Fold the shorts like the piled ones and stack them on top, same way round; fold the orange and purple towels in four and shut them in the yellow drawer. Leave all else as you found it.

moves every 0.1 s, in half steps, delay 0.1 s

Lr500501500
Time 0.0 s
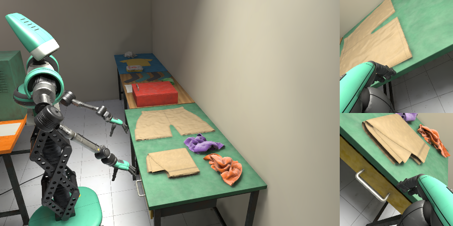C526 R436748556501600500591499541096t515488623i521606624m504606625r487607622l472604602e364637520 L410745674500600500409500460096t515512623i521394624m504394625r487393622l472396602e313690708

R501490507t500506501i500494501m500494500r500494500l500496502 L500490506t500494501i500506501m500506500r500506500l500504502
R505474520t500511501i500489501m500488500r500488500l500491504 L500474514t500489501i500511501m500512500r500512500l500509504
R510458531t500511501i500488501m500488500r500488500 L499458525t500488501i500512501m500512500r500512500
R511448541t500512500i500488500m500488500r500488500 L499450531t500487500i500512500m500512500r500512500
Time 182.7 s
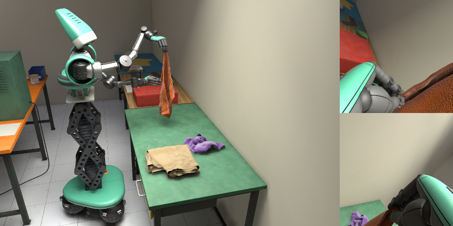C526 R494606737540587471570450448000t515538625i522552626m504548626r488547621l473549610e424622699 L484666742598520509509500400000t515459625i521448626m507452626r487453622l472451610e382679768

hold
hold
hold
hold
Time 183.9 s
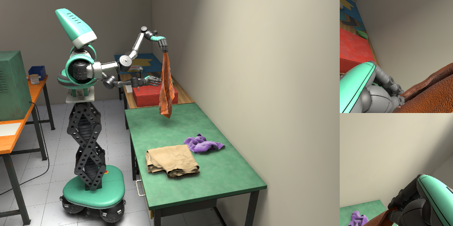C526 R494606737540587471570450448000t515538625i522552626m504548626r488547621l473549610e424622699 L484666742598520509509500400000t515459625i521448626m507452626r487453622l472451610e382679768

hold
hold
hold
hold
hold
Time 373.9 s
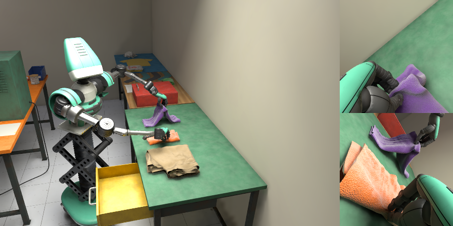C526 R493751664531588535492466594000t515535625i522550626m505547626r487547622l472549609e405696609 L489723746502600500403502474000t517455621i519439626m502440626r488448622l472446609e399663796

R500510494 L499476501
R500506497 L500482500
hold
L500498500
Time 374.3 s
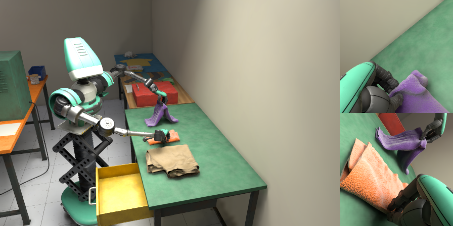C526 R493753663531588535491466594000t515535625i522550626m505547626r487547622l472549609e405696610 L489719746502600500403502474000t517455621i519439626m502440626r488448622l472446609e398663796

hold
hold
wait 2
R499500499t505536483i497482491m500493495r500502500l499503500 L500488500
R500500497t502516493i499500499m499507499r500508500l498509501 L500476500
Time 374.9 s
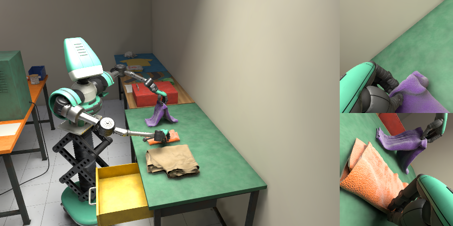C526 R493753663531588535492466594000t515536625i522551626m505547626r487547622l472549609e405696610 L489718747502600500403502474000t517455621i519439626m502440626r488448622l472446609e398663796

R499500496t500493498i499516500m499520500r499525502l498521501 L500466500
R500500494t500482500i500521500m499523502r500524500l500522500 L499462499
R500500492t501477501i499520500m500518500 L499458499
R500494492t500486500i500513499m500511499r501508499l501508499 L500458500
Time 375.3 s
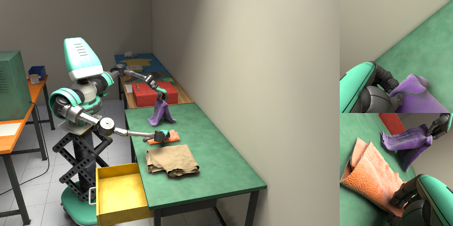C526 R493753662531588535491466594032t515523625i522570626m504570626r487572622l471572610e405696610 L489710746502600500403502474000t517455621i519439626m502440626r488448622l472446609e398662796

R499490490t500496500i499504499l501505499 L500458500
R500488492m500502500 L497456497
R500482492 L496458493
R499474493500502500500 L495462491
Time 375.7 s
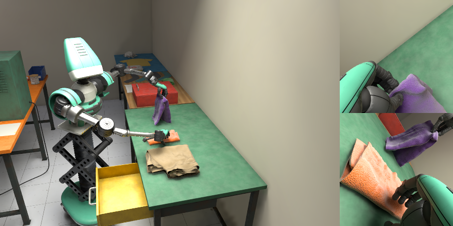C526 R493751660531588535492466594041t515519624i521574625m504575625r488575622l472577609e405696607 L488701746502600500403502474000t517455621i519439626m502440626r488448622l472446609e399662796

R497468497500506503500 L493466490
R496468498498512507500 L492470488
R493466498498514507500e490486454 L493474487
R493464498497514506500e491482456 L493476487
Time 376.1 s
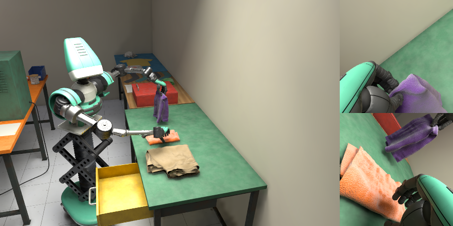C526 R493743659531590531501467594041t515519625i521574625m504575625r488575622l472577609e403694598 L487694743502600500403502474000t517455621i519439626m502440626r488448622l472446609e400662795

R493460498497514506500 L491478484
R492462500498512507500 L491484484
R493468501500510506500 L492488488
R496478501500508503500 L495494491
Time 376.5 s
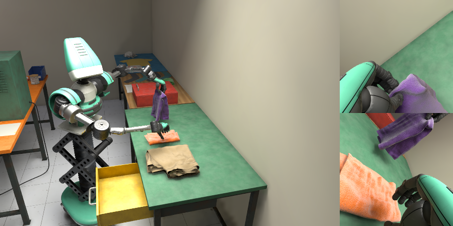C526 R491736659530592527510469594041t515519625i521574625m504575625r488575622l472577609e401691591 L485691741502600501403502474000t517455621i519439626m502440626r488448622l472446609e402663795

R496488501 L497498494
hold
L499498499
R500498500
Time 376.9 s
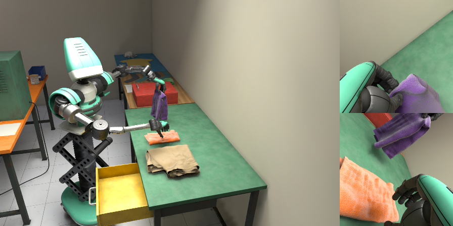C526 R491735659530592527512469594041t515519625i521574625m504575625r488575622l472577609e401690590 L485691740502600501403502474000t517455621i519439626m502440626r488448622l472446609e402663794

hold
hold
hold
R500498500
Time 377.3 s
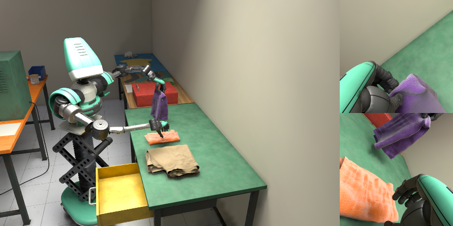C526 R491735659530592527512469594041t515519625i521574625m504575625r488575622l472577609e401690590 L485691740502600500403502474000t517455621i519439626m502440626r488448622l472446609e402663794

hold
hold
hold
hold
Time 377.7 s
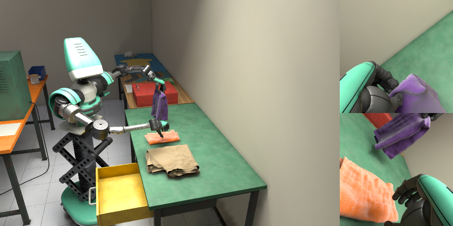C526 R491734659530592527512469594041t515519625i521574625m504575625r488575622l472577609e401690590 L485691740502600500403502474000t517455621i519439626m502440626r488448622l472446609e402663794

hold
hold
hold
hold
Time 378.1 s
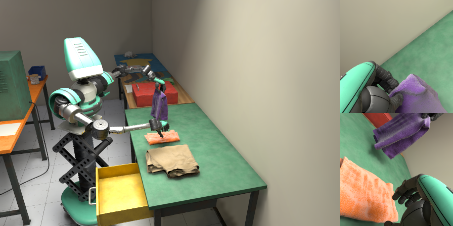C526 R491734659530592527512469594041t515519625i521574625m504575625r488575622l472577609e401690590 L485691740502600500403502474000t517455621i519439626m502440626r488448622l472446609e402663794

hold
hold
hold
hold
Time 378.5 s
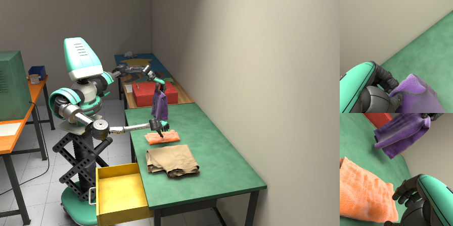C526 R491734659530592527512469594041t515519625i521574625m504575625r488575622l472577609e401690590 L485691740502600500403502474000t517455621i519439626m502440626r488448622l472446609e402663794

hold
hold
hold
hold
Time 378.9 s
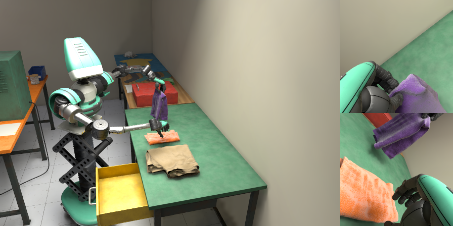C526 R491734659530592527512469594041t515519625i521574625m504575625r488575622l472577609e401690590 L485691740502600500403502474000t517455621i519439626m502440626r488448622l472446609e402663794

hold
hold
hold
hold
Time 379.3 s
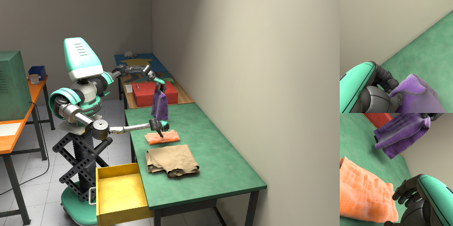C526 R491734659530592527512469594041t515519625i521574625m504575625r488575622l472577609e401690590 L485691740502600500403502474000t517455621i519439626m502440626r488448622l472446609e402663794

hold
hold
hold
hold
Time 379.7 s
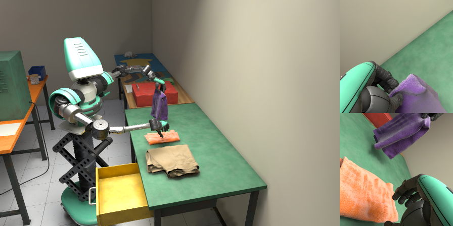C526 R491734659530592527512469594041t515519625i521574625m504575625r488575622l472577609e401690590 L485691740502600500403502474000t517455621i519439626m502440626r488448622l472446609e402663794

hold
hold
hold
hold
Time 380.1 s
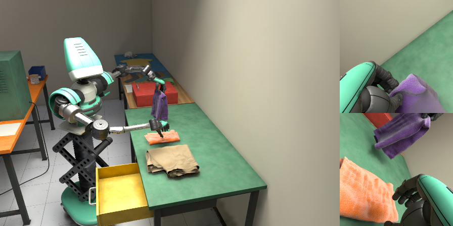C526 R491734659530592527512469594041t515519625i521574625m504575625r488575622l472577609e401690590 L485691740502600500403502474000t517455621i519439626m502440626r488448622l472446609e402663794

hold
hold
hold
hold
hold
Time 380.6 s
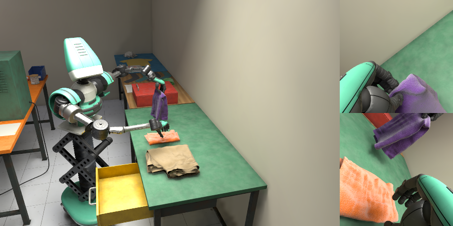C526 R491734659530592527512469594041t515519625i521574625m504575625r488575622l472577609e401690590 L485691740502600500403502474000t517455621i519439626m502440626r488448622l472446609e402663794

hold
B500500501
B504502509
B510504525
R503500500499500501500 B517508542
B522510555
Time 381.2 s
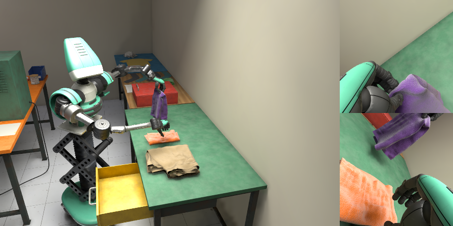C526 R494734666529591528507468595041t515519625i521574625m504575625r488575622l472577609e411690594 L484691746503600501405503470000t517455621i519439626m502440626r488448622l472446609e398663798

B525512563
B525513566
B523512562
B520510552
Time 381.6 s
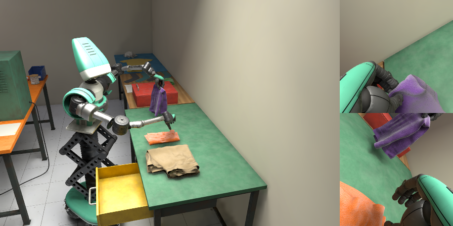C526 R506735696522592533489469595041t515519625i521574625m504575625r488575622l472577609e437689610 L481691773502600501412502453000t516455621i519439626m502440626r488447622l472446609e386663808

B515507539
R497498497 B508504522
hold
hold
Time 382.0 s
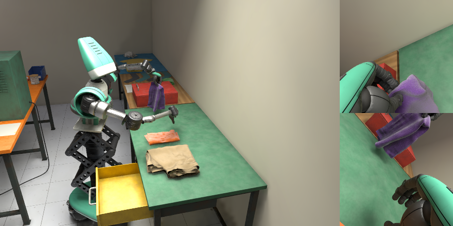C526 R510735713519592534480470593041t515519625i521574625m504575625r488575622l472577609e447689617 L477692787502600501417502444000t516455621i519439626m502440626r488447622l472446609e381663811

hold
hold
L503502503
hold
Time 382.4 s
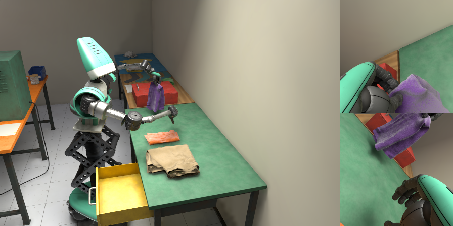C526 R509734712519592534480469593041t515519625i521574625m504575625r488575622l472577609e446689617 L476691786502600501417502444000t516455621i519439626m502440626r488447622l472446609e381663811

hold
hold
hold
hold
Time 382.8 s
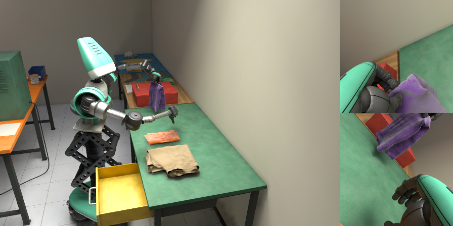C526 R509734712519592534480469593041t515519625i521574625m504575625r488575622l472577609e446689617 L477691787502600501417502444000t516455621i519439626m502440626r488447622l472446609e381663811

hold
hold
hold
hold
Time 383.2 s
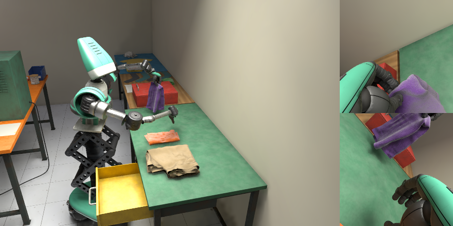C526 R509734712519592534480469593041t515519625i521574625m504575625r488575622l472577609e446689617 L477691787502600501417502444000t516455621i519439626m502440626r488447622l472446609e381663811

hold
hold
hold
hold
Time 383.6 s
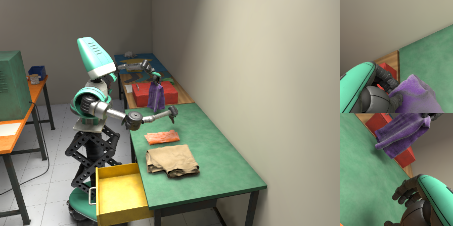C526 R509734712519592534480469593041t515519625i521574625m504575625r488575622l472577609e446689617 L477691787502600501417502444000t516455621i519439626m502440626r488447622l472446609e381663811

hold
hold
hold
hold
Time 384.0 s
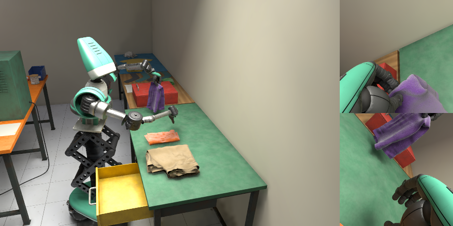C526 R509734712519592534480469593041t515519625i521574625m504575625r488575622l472577609e446689617 L477691787502600501417502444000t516455621i519439626m502440626r488447622l472446609e381663811

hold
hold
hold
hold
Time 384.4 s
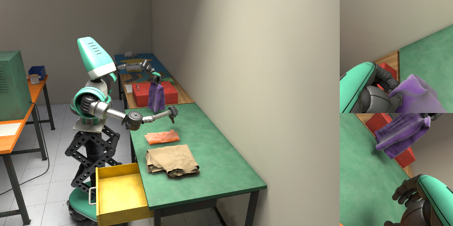C526 R509734712519592534480469593041t515519625i521574625m504575625r488575622l472577609e446689617 L477691787502600501417502444000t516455621i519439626m502440626r488447622l472446609e381663811

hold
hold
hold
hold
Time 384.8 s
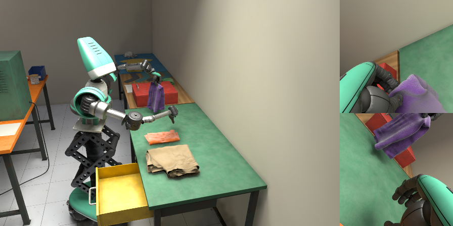C526 R509734712519592534480469593041t515519625i521574625m504575625r488575622l472577609e446689617 L477691787502600501417502444000t516455621i519439626m502440626r488447622l472446609e381663811

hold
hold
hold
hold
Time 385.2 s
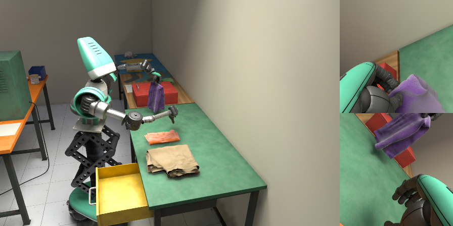C526 R509734712519592534480469593041t515519625i521574625m504575625r488575622l472577609e446689617 L477691787502600501417502444000t516455621i519439626m502440626r488447622l472446609e381663811

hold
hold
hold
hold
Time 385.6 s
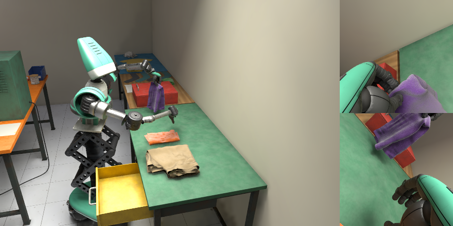C526 R509734712519592534480469593041t515519625i521574625m504575625r488575622l472577609e446689617 L477691787502600501417502444000t516455621i519439626m502440626r488447622l472446609e381663811

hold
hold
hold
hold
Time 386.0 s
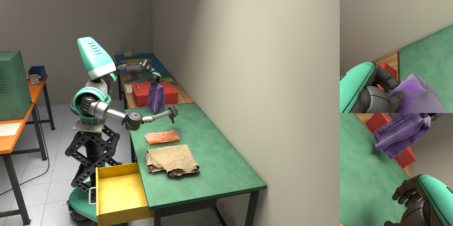C526 R509734712519592534480469593041t515519625i521574625m504575625r488575622l472577609e446689617 L477691787502600501417502444000t516455621i519439626m502440626r488447622l472446609e381663811

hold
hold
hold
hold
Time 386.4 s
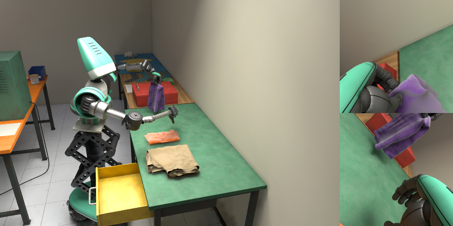C526 R509734712519592534480469593041t515519625i521574625m504575625r488575622l472577609e446689617 L477691787502600501417502444000t516455621i519439626m502440626r488447622l472446609e381663811

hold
R499498501
R500494508504500499500
R498486521511500498500
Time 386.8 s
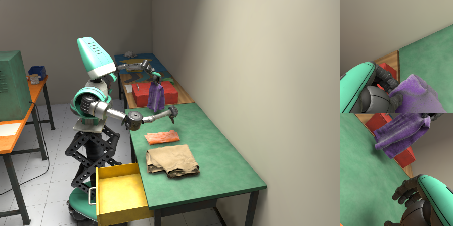C526 R509734713519591536480468593041t515519625i521574625m504575625r488575622l472577609e446690617 L477691787502600501417502444000t516455621i519439626m502440626r488447622l472446609e381663811

R495480532519500496500e498504504
R494472541524502497500e500504503
R499462545527506497500e498506504
R498456548533510500500e497512506
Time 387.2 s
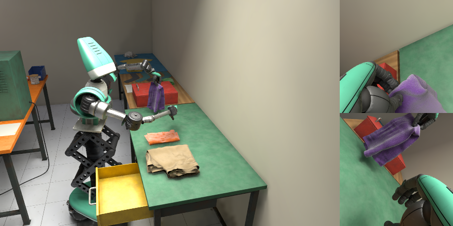C526 R508728721522584550481454587041t515519625i521574625m504575625r488575622l472577609e446691618 L477691787502600501417502444000t516455621i519439626m502440626r488447622l472446609e381663811

R504450548538514500500e496514507
R509448544541518503500e494516508
R514446541539524507500e494518508
R522450535536528510500e493518510
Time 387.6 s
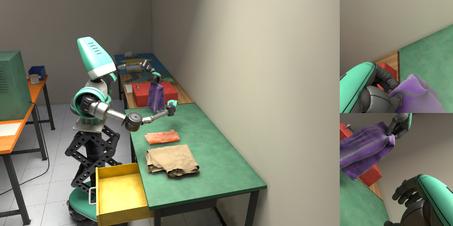C526 R510716732528568568493431572041t515519625i521574625m504575625r488575622l472577609e445694620 L477691787502600501417502444000t516455621i519439626m502440626r488447622l472446609e381663811

R527460526535534514500e493520510
R531472518529536519500e491522511
R529490511523538525500e491524511
R527508505516538532500e490524512
